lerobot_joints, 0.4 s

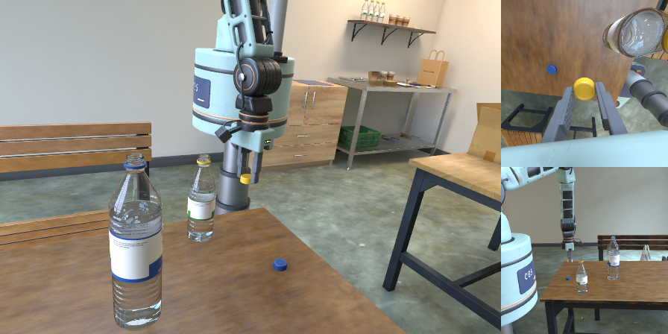R joints -54 63 17 104 -49 20 -91, 221 474 171, 0 1 -100, 33 -94 -1, 30. Torso joints 389. Camera 587 1093 476, -48 -80 -35, -87 48 10
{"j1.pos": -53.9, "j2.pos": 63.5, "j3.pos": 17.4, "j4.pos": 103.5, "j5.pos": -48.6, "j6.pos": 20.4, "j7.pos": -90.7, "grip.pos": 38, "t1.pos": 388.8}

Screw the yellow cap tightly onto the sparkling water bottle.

{"j1.pos": -39.6, "j2.pos": 53.8, "j3.pos": 21.9, "j4.pos": 112.2, "j5.pos": -48.3, "j6.pos": 23.5, "j7.pos": -100.4, "grip.pos": 0, "t1.pos": 388.8}
